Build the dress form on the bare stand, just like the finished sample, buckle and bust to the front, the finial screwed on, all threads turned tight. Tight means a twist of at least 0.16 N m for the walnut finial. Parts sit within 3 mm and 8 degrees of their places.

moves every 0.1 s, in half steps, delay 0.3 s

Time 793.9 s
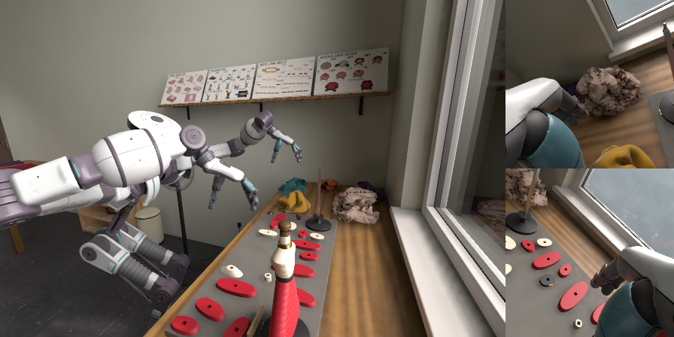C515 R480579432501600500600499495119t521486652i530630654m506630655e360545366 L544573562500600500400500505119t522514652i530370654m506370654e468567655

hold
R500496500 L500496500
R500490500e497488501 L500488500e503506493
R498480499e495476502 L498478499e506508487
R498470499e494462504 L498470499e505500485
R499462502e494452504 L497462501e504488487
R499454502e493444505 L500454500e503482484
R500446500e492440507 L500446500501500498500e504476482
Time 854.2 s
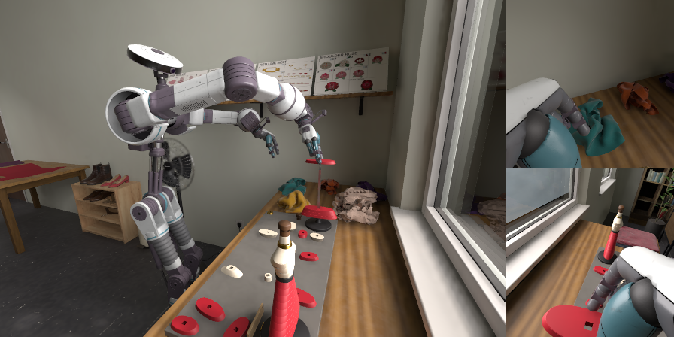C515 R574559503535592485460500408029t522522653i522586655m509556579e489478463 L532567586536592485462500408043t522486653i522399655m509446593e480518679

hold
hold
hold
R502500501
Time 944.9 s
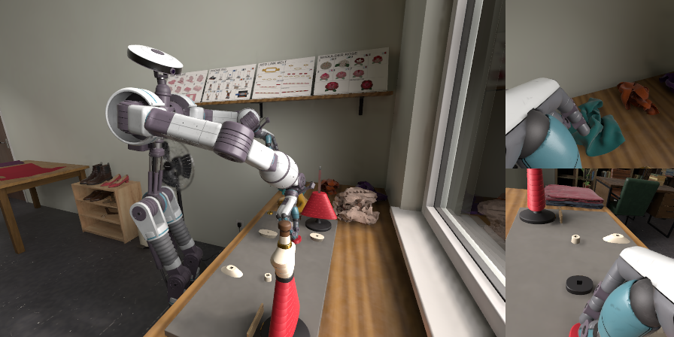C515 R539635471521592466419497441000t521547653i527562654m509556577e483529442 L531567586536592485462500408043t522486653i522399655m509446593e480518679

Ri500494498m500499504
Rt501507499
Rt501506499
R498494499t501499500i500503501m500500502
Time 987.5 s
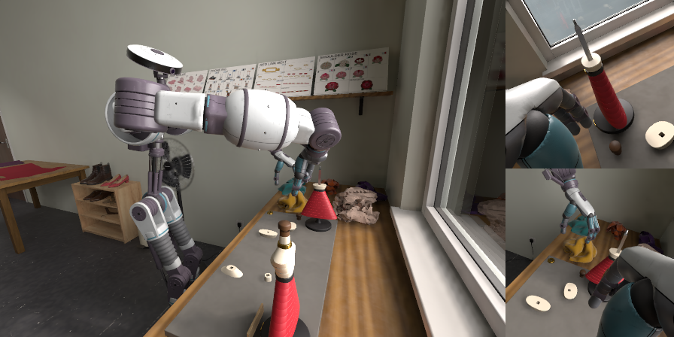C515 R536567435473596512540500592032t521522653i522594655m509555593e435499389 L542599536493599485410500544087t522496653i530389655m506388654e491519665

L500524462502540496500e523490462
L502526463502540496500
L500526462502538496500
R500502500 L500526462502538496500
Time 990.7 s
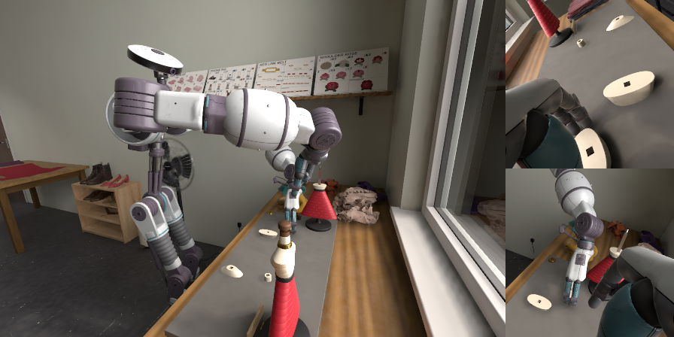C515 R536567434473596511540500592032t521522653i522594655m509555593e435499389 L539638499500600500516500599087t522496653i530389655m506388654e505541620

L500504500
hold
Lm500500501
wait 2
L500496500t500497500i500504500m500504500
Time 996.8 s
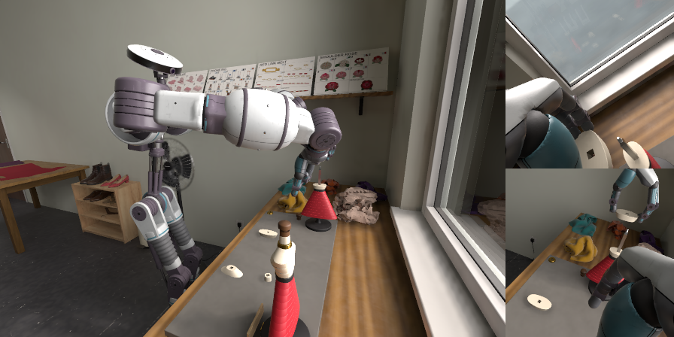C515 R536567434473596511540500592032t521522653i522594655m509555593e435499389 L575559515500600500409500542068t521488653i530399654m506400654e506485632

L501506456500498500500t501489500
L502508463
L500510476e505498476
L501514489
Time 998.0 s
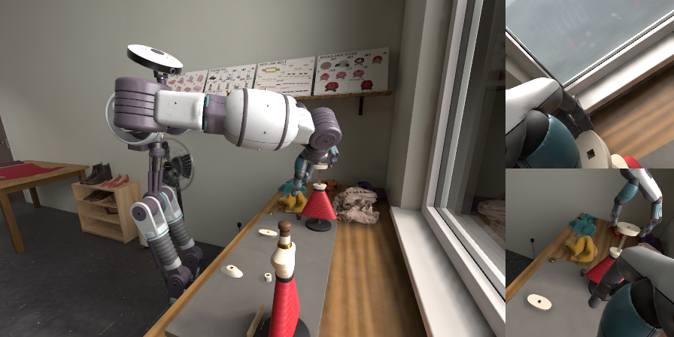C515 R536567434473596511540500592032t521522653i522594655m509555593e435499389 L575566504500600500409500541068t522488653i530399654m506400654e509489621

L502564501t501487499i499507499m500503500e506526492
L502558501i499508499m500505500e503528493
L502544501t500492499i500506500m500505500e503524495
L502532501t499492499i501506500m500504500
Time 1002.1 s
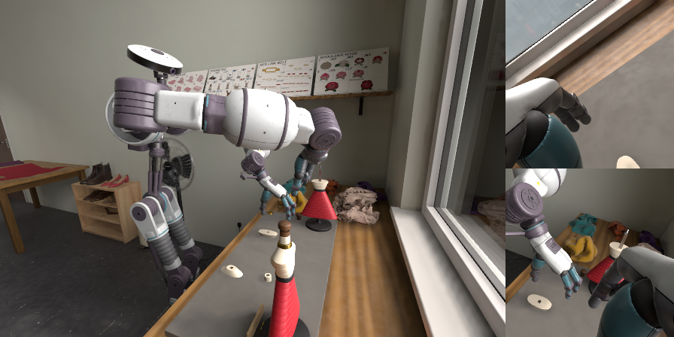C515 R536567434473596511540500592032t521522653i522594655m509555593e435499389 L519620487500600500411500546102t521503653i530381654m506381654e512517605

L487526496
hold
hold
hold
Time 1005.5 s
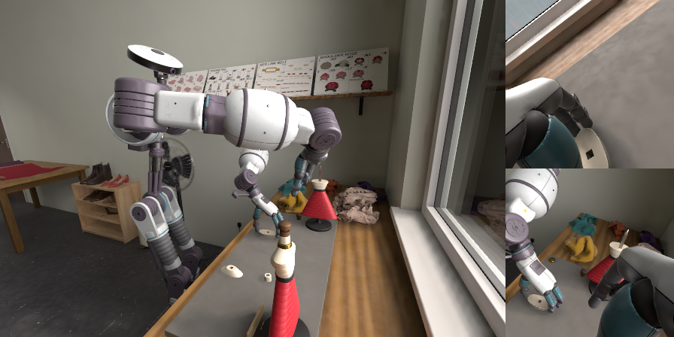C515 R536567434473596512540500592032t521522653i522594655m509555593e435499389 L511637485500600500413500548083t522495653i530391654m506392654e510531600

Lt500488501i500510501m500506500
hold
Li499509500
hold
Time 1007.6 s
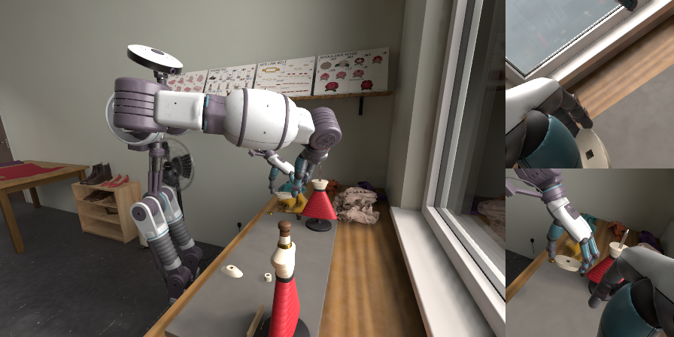C515 R536567434473596512540500592032t521522653i522594655m509555593e435499389 L533591492500600500411500545081t521493654i530392654m505392654e511499615

L574412517e490456515
L576420521e491464514
L581430525500498500500e493474514
L584444529e495482511
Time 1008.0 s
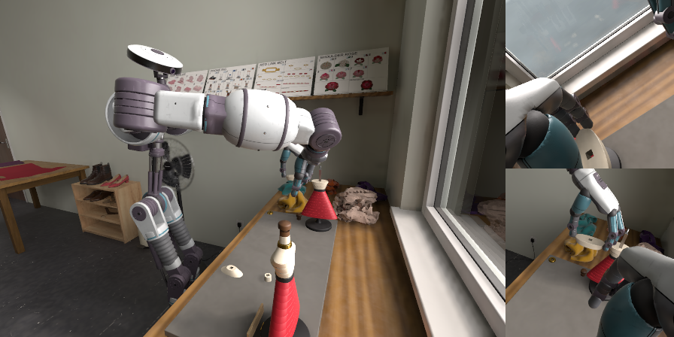C515 R536567434473596512540500592032t521522653i522594655m509555593e435499389 L546572496500600500410500543081t521493654i530392654m505392654e509488619

L580470527e497496505
L572492521e502508501
L551508513e504514497
L534516507e504514495
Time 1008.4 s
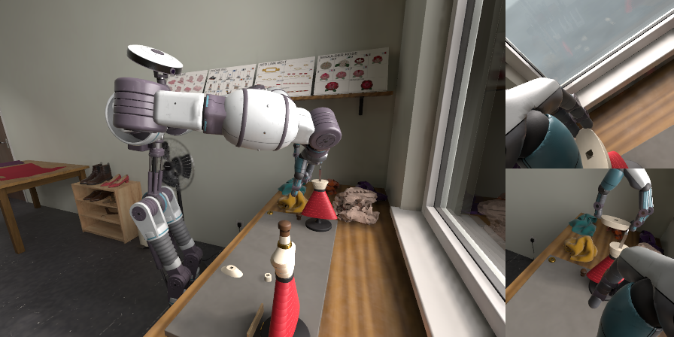C515 R536567434473596511540500592032t521522653i522594655m509555593e435499389 L563558500500600500409500542081t521493654i530392654m505392654e508482622

L517506501
hold
L498500499t501487500m502503500
hold
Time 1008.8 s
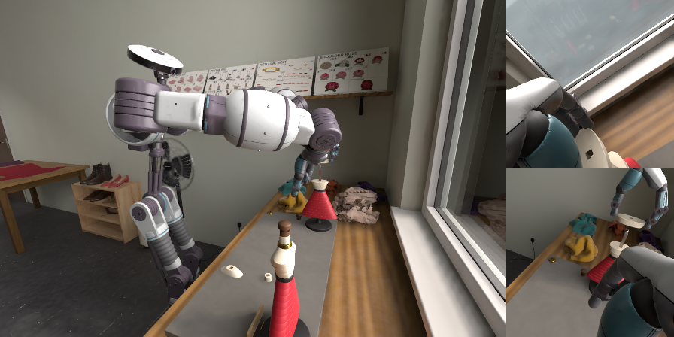C515 R536568434473596511540500592032t521522653i522594655m509555593e435499389 L574559504499600500409499542081t521493654i530392654m505392654e508484622

L500502500
L500508500500502500500
L497516501500504500500
L497518501
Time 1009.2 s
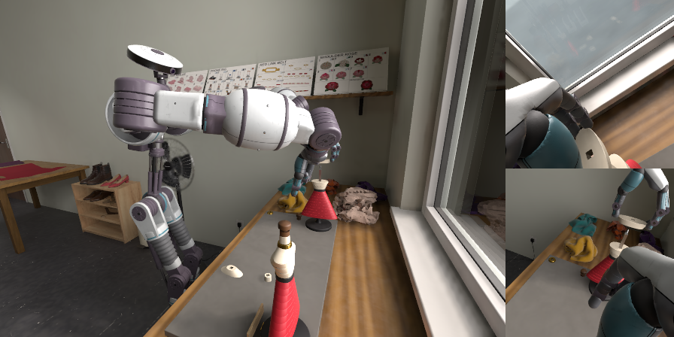C515 R536567434473596511540500592032t521522653i522594655m509555593e435499389 L575558504500600500409500542081t521493654i530392654m506392655e508484621

L499518502
L500518500
L500522500
L501524498
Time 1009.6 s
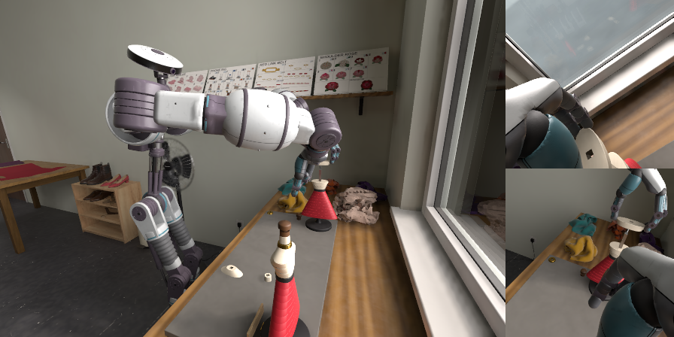C515 R536567434473596512540500592032t521522653i522594655m509555593e435499389 L574561504500600500410500543081t521493654i531392654m506392655e508486622

L500526500
L500528500e502508496
L500532500
L500538500
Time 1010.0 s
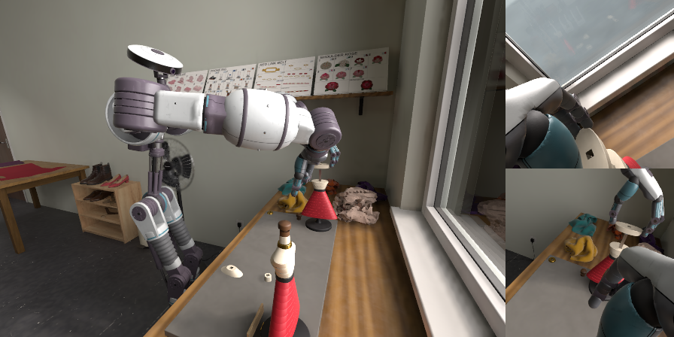C515 R536567434473596511540500592032t521522653i522594655m509555593e435499389 L574565504500600500410500543081t521493654i531392654m506392655e509488622

L500546500
L502546501
L500540500
L500530500e502512496
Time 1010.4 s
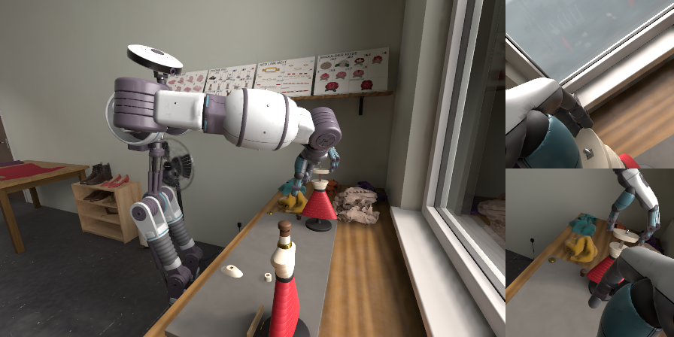C515 R536567434473596511540500592032t521522653i522594655m509555593e435499389 L574572504500600500410500543081t521493654i531392654m506392655e509491621

L500522500e500504496
Le501502498
L500506500
hold
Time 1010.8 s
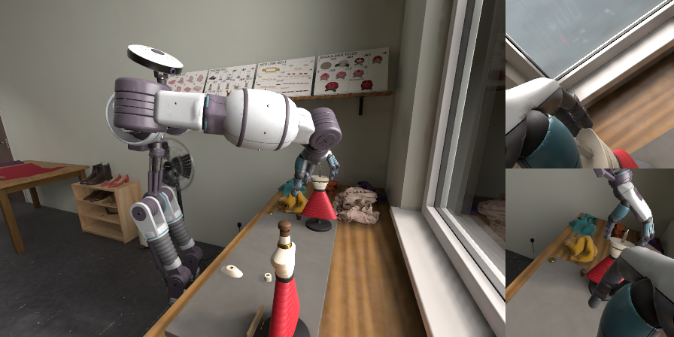C515 R536567434473596511540500592032t521522653i522594655m509555593e435499389 L574580504500600500410500543081t522493654i531392654m506392655e510496620

hold
Li498505500m500505499
hold
R497502501t500499500i499502500 Lt501491500i499504500m500503500
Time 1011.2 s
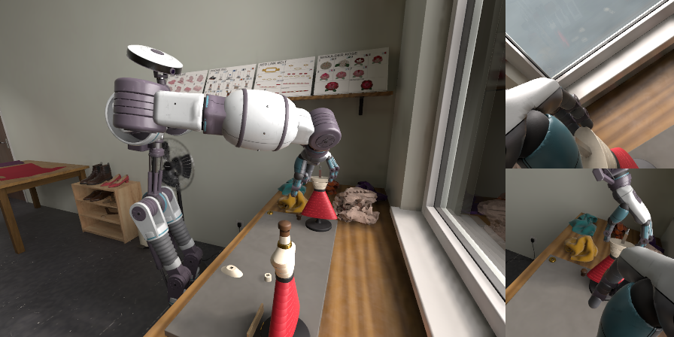C515 R535568434473596512540500592032t521522653i522594655m509555593e435499389 L574582504500600500410500543079t522492654i530394654m506391655e510496620

R492510498 L502498501t500497500i500501500m500501500
R483520499i500502500 L502498501t499500500i501500500m501499500
R470534497t500499500 Lt499501500i501499500
R457546497499502497500 L500496500i500499500m500499500
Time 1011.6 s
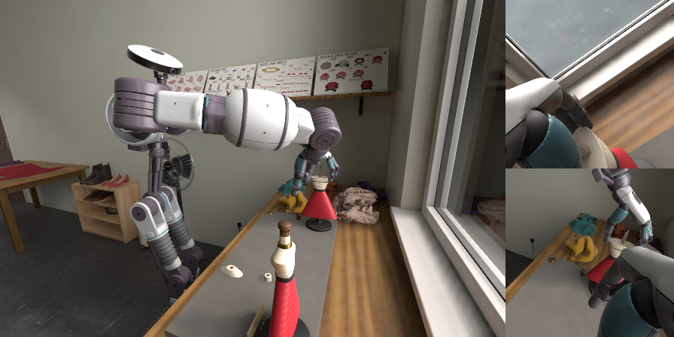C515 R536567434473596512540500592032t521522653i522594655m509555593e435499389 L574581504500600500410500543078t522492654i529394654m506392654e510496620

R441562494499504497500e444514473 Lt500501500i500499500m500498500
R430574493500506496500e434516471 L500496500t500502500i500497500m500496500
R426580492500506496500 L500488500t499507500i499490500m500493500
R425582491498506495500 L499478502t499510500i499488500m500493500
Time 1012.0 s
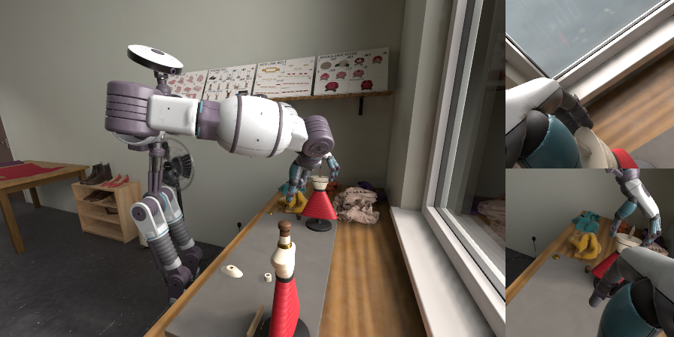C515 R530574433473596511540501591034t521521653i522596655m509555593e430501386 L575581504500600500410500543082t522494653i531393654m507391654e510496620

R425582491498506495500 L498466510t499506500i499493500
R426582492498508495500 L497458525t500501500i500499500m499498500
R427582490498508495500 L495452548e487470547
R426582489498508495500 L491452571e479468567
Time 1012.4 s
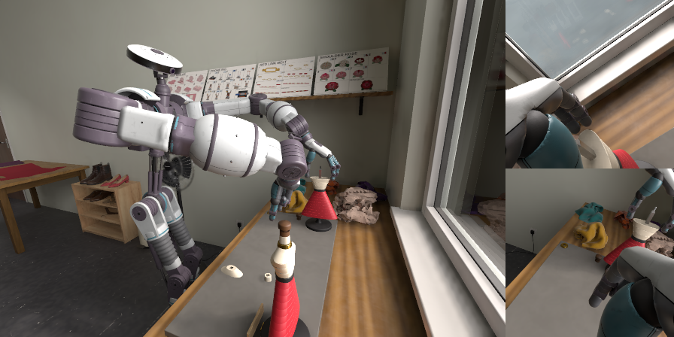C515 R516589432477597511544501590034t521521653i522596655m509555593e416505381 L575579504500600500410500543097t521501654i530383655m506384655e510495620

R424580488498506495500 L487454591e472470586
R423578490498506495500 L485458601e466476595
R423580490497506496500 L485462606e461480596
R426574492497506496500 L487462607e455482594
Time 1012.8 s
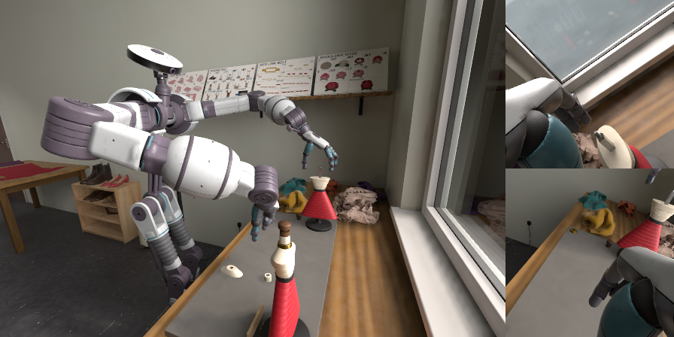C515 R501607430480598510549500587034t521521653i522596655m509555593e402510377 L574570512501600500410501543100t521502654i530382655m506382655e507489630

R436566494499504497500 L489462608e452486592
R445556494499504497500 L489466608e449490589
R461542497 L487466607e445492587
R477526498 L489464608e443492583
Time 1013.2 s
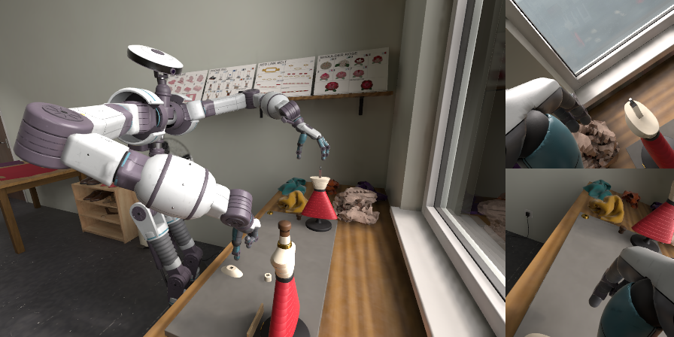C515 R486623428484598509552500585034t521520653i522596655m509555593e391513375 L571561533501600500410501543100t521502654i530382655m506382655e499485649

R488514501 L489466608e440496580
R496506500 L489468608e440502575
L489464606e437500572
L489464608e433502570
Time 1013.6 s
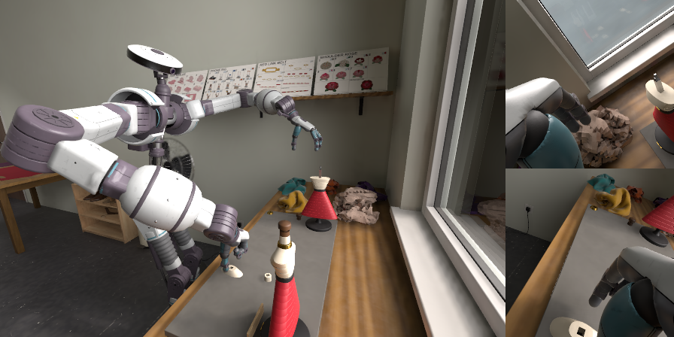C515 R478632427485598509554500584034t521520653i522596655m509555593e386514375 L568554555501600500410501543100t521502654i530382655m506382655e488483668

R501498503 L499500502500500500500
hold
hold
hold
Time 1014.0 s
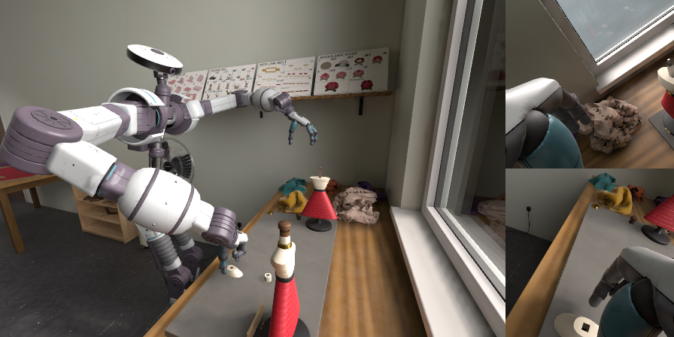C515 R477633426485598510554500584034t521520653i522596655m509555593e386514375 L567549569501600500410501543100t521502654i530382655m505382655e480484678

hold
R501502498
R503506495500498500500
R502516496
R500522500
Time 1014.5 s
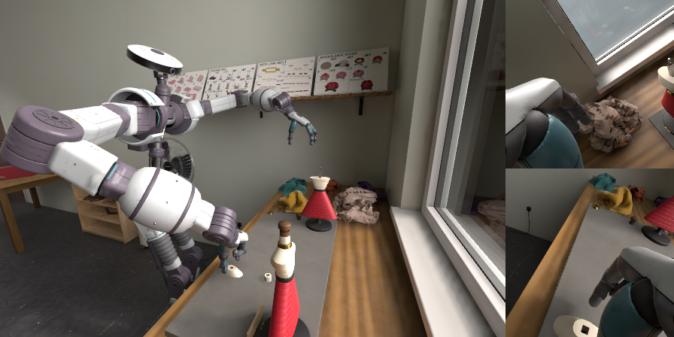C515 R477633427485598509554500584034t521520653i522596655m509555593e386515375 L566549570501600500410501543100t521502654i530382655m505382655e479484678

R499524502
R502518501
hold
hold
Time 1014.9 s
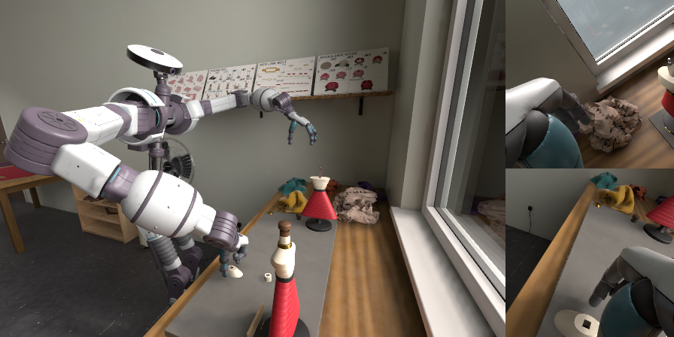C515 R477636426485598509553500585034t521520653i522596655m509555593e388515375 L566549570501600500410501543100t521502654i530382655m505382655e479484678

hold
R499500502t500504500i500496500
R499498502t500505500i500495500
Ri500495500
Rt500504500i500494500
Rt500504500i501495500
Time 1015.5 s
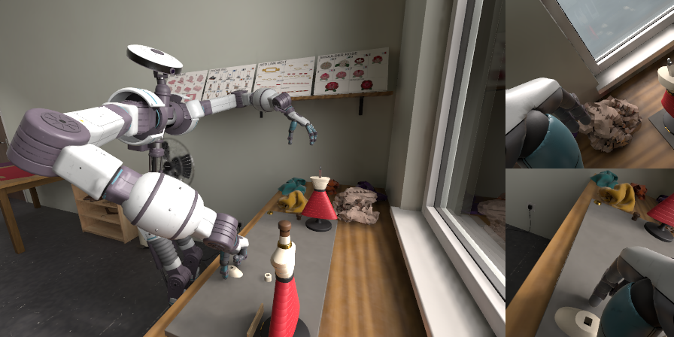C515 R477638426485598509553500585034t521521653i522595655m509555593e389516375 L566549570501600500410501543100t521502654i530382655m505382655e479484678

Ri501494500
Rt500504500i501494500
Rt499504500i500495500
Rt499504500i500495500
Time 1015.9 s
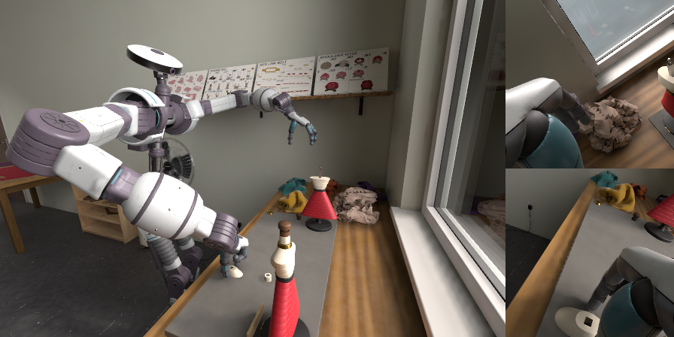C515 R477637426485598509553500585026t522526653i522589655m509555593e389516375 L566549570501600500410501543100t521502654i530382655m505382655e479484678

Rt500504500i500495500
Rt500501500i500498500
Rt501504499i501495498m500500498
Rt501505499i501494498m500499496
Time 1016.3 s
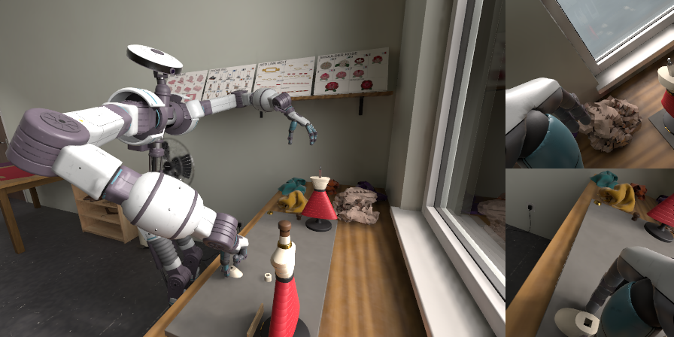C515 R477637426485598509553500585018t521530653i523582655m509555593e389516375 L566549570501600500410501543100t521502654i530382655m505382655e479484678

Rt501507499i501493499
Rm500500496
Ri501494499m500500496
Rm500500496
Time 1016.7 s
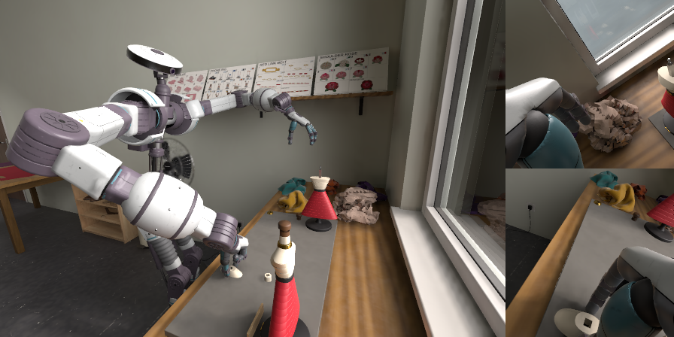C515 R477637426485598509553500585016t521531653i523580655m509554590e389516375 L566549570501600500410501543100t521502654i530382655m505382655e479484678

R501500507500494500500m500500496
R503500512500490500500
R505500522500484500500m500501497
R505500527500478500500
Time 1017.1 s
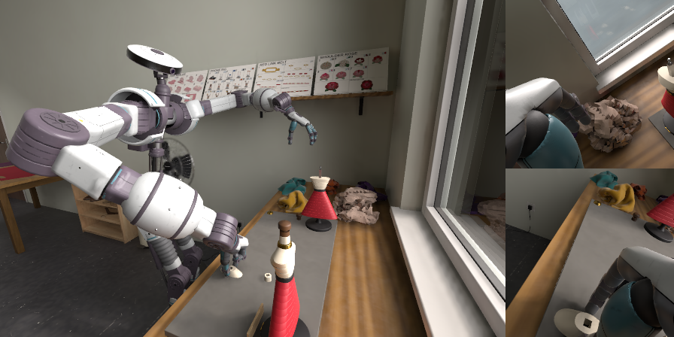C515 R477637426485598509553500585015t521531653i523580655m509554585e389516375 L566549570501600500410501543100t521502654i530382655m505382655e479484678

R507500532500472500500
R509500537500468500500
R510500540500466500500
R509500542500466500500
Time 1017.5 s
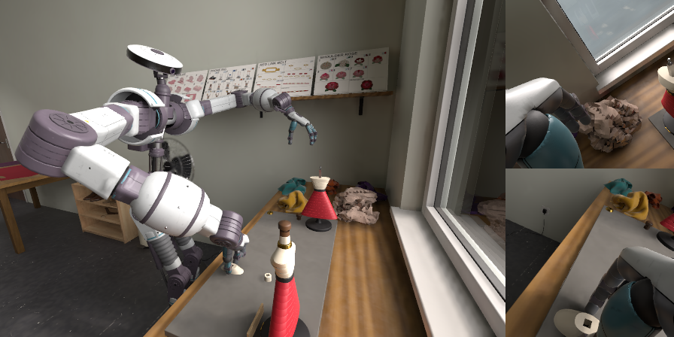C515 R478637430485598508544500590016t521531653i523580655m509555582e393517376 L566549570501600500410501543100t521502654i530382655m505382655e479484678

R508500539500466500500
R508500539499466502500
R508500539499466502500e558502517
R507500541500466500500e560500518
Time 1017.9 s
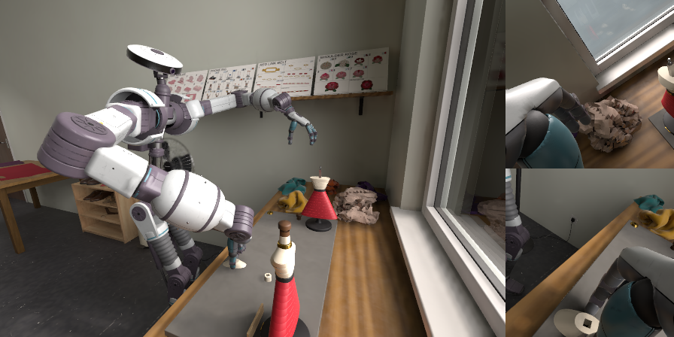C515 R479637437484599504522500598016t521531653i524579655m509555582e402519377 L566549570501600500410501543100t521502654i530382655m505382655e479484678

R508500539500466500500e558502519
R507500541499464502500
R510500540499464502500
R509500542502466501500
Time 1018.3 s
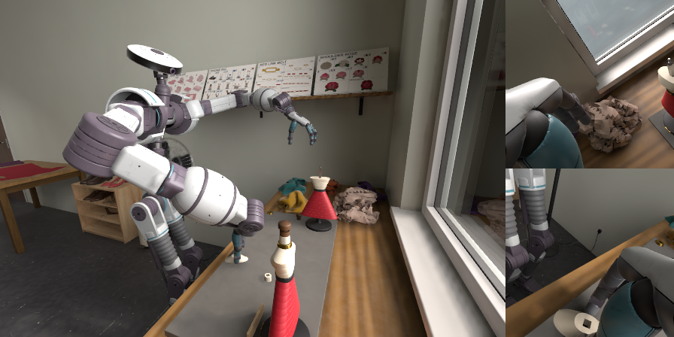C515 R481637446483599499495500600015t522531653i524579655m509555581e413519380 L566549570501600500410501543100t521502654i530382655m505382655e479484678

R508500539502466501500
R507500541500466500500
R507500541500466500500
R507500541500466500500
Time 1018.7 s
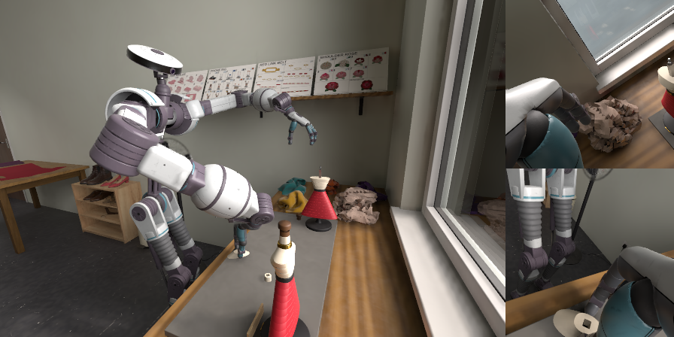C515 R482637453484599495470500596015t522531654i524579655m509555581e424521385 L566549570501600500410501543100t521502654i530382655m505382655e480484678

R508500539499466502500
R508500539499466502500
R508502539500466500500
R507500541500466500500
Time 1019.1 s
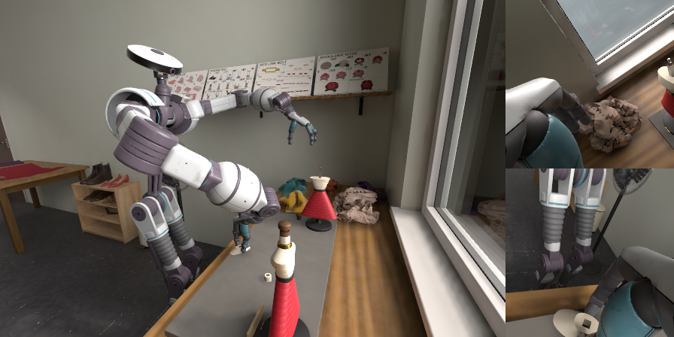C515 R483637461486599492448500586015t522531654i524579655m509555581e434522390 L566549570501600500410501543100t521502654i530382655m505382655e480484678

R507500541500464500500e556498540
R508502539500464500500
R506502538500466500500
R505502536497468501500
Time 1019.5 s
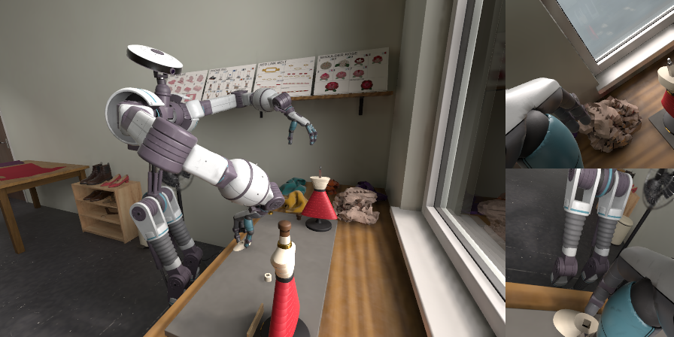C515 R485637469488599488429500570015t522531654i524579655m509555581e445523396 L566549570501600500410501543100t521502654i530382655m505382655e480484678

R504500533497472501500
R504502529500476500500
R503502521500482500500
R503500517500488500500
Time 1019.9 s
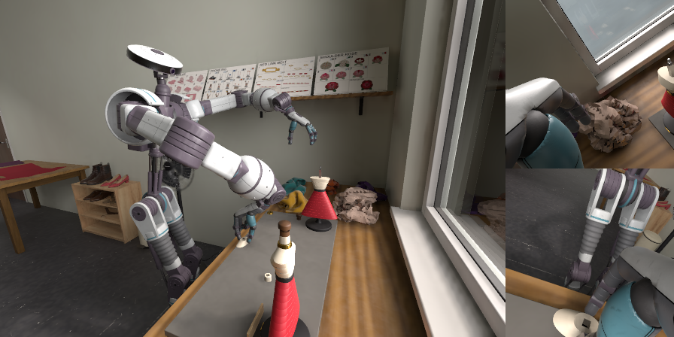C515 R486637476491598485414500552015t522531654i524579655m509555581e455523404 L566549570501600500410501543100t521502654i530382655m505382655e480484678

R502500510500494500500
hold
hold
R502500501499500497500t500504499i500498499
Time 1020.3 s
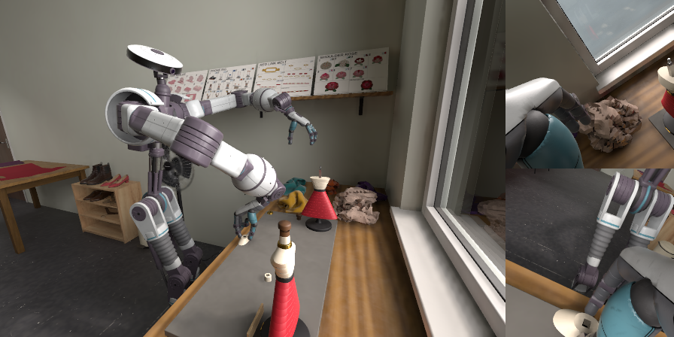C515 R487637480493598484409500542015t522531654i524579655m509555581e460523409 L566549570501600500410501543100t521502654i530382655m505382655e480484678

R499500502497500492500t501500500i501500500
R498502504493500486500t500499500i500501500
R496504503491500482500t500499500
R499506502491500482500t500499500i499501500
R501508503494500484500t500498500
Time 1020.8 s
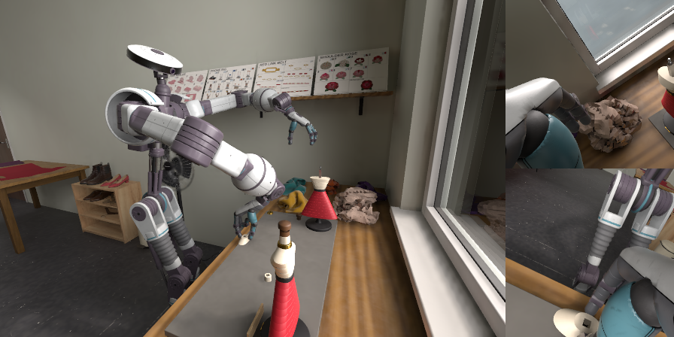C515 R487637480495599483409503541016t522531653i524580655m509555581e460523409 L567549570501600500410501543100t521502654i530382655m505382655e480484678

R501510503t500495500i499504500m500500501
R502510501t500492500i499510500m500500503
R500508500t500491499i499513499
Rt500496499i499508499m500499508
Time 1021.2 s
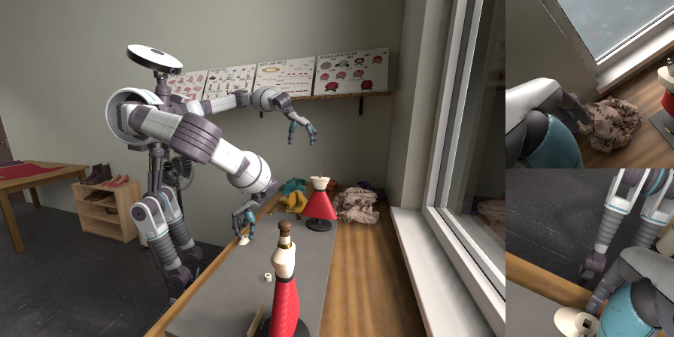C515 R487638480506597478410514540019t522529654i523582655m509555581e460521408 L566549570501600500410501543100t521502654i530382655m505382655e480484678

Rt499498500i499502500m500500507
R502500501i500498500m500500507
hold
R502504501t499501500i500499500
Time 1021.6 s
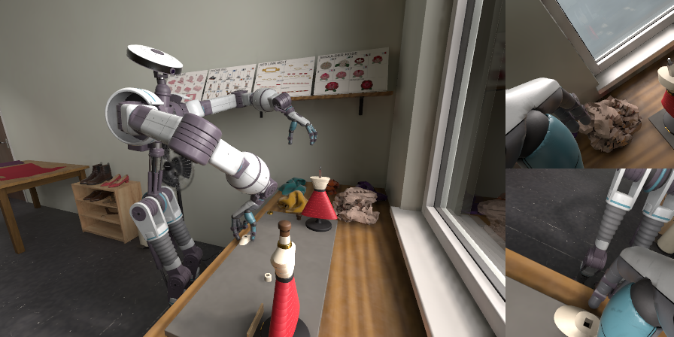C515 R487639480508597478410517540033t522521653i522594654m509555586e459522408 L566549570501600500410501543100t521502654i530382655m505382655e480484678

hold
R499506502
hold
hold
hold
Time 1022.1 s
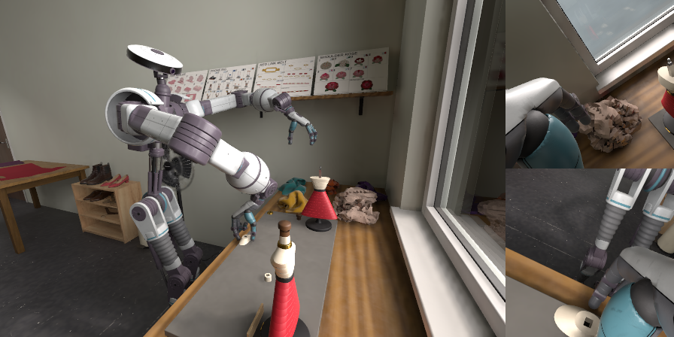C515 R487639480508597478410517540031t522522653i522593654m509554593e459521408 L566549570501600500410501543100t521502654i530382655m505382655e480484678

R500502500497500496500t499503500i500497500
R499498502496500494500t500505500i501495500
Rt500505500
Rt500504500i500496500
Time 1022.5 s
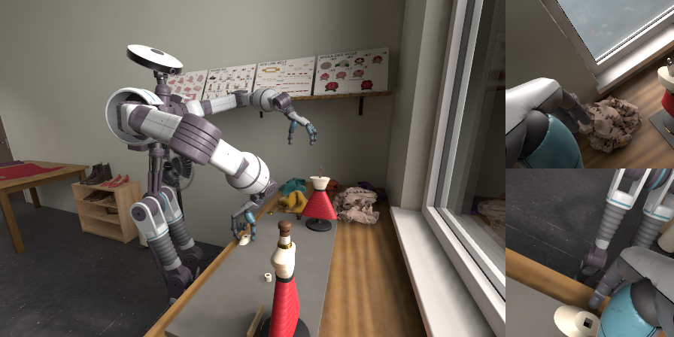C515 R487639480509597478410518540032t522521653i522593655m509554593e459521408 L566549570501600500410501543100t521502654i530382655m505382655e480484678

R502498501500500500500t500504500i500496500
Rt500504500i500496500
Rt500504500i501496500
Rt500501500i500499500
